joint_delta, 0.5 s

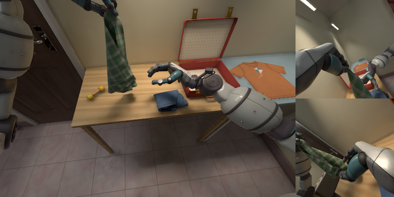R joints 45 54 -34 117 122 -23 19, 616 -78 204, -17 98 -9, 98 17 1, 40, tips 22 28 153, 30 88 155, 6 88 155. L joints 78 35 -20 109 110 -70 -25, 650 59 457, 1 -67 -74, -13 73 -67, 0, tips 21 -52 153, 32 -64 155, 5 -59 153. Torso joints 435. Base. Head -6 54. Camera 210 -8 599, 59 -6 -81, -10 -99 0

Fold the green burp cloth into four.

R493474513486524468485500t500500500i500500500m500500500 L528463491427576412427500t506464483i496527487m501507496 B500500500
